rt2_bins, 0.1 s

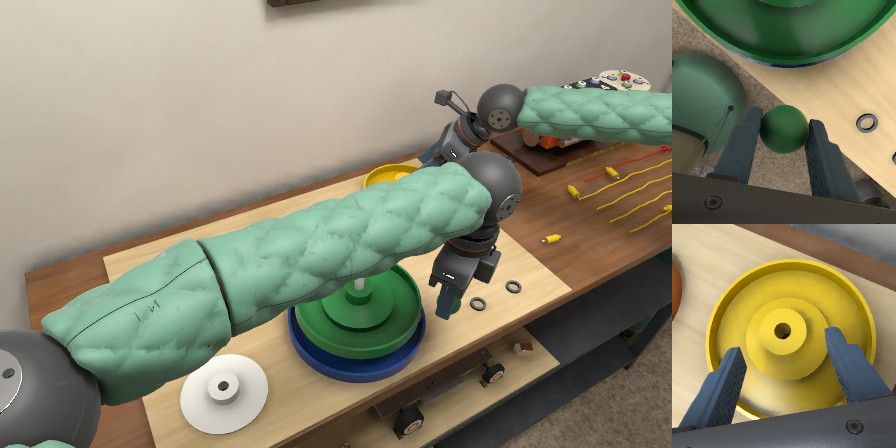R 757 -599 93, 58 21 -79, 34 -94 0, 62. L 511 -298 128, 0 0 -100, 17 -99 0, 34. Camera 346 165 686, 48 -57 -67, -75 -66 3

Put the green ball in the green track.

0 128 128 128 128 128 128 110 133 132 128 128 128 128 184
